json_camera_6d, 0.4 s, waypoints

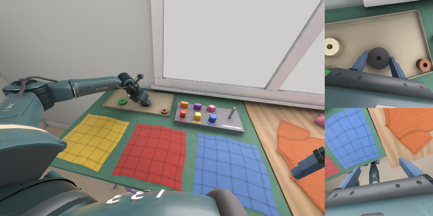R 357 159 251, 0 75 66, 91 27 -31, 110. L -103 -38 725, 29 39 87, 79 41 -45, 60. Base. Head 24 41. Camera 1250, 0 -75 -66
{"right": {"position": [0.357, 0.159, 0.251], "rotation": [0.409, -0.602, 0.686, 0.913, 0.269, -0.308], "gripper": 0.110}, "left": {"position": [-0.103, -0.038, 0.725], "rotation": [0.532, -0.825, 0.190, 0.795, 0.410, -0.448], "gripper": 0.060}, "base": [0.000, 0.000, 0.000], "head": [0.421, 0.720]}

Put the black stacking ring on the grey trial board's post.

{"right": {"position": [0.356, 0.159, 0.251], "rotation": [0.409, -0.602, 0.686, 0.913, 0.269, -0.308], "gripper": 0.110}, "left": {"position": [-0.103, -0.041, 0.723], "rotation": [0.532, -0.825, 0.191, 0.795, 0.409, -0.448], "gripper": 0.049}, "base": [0.000, 0.000, 0.000], "head": [0.421, 0.720]}
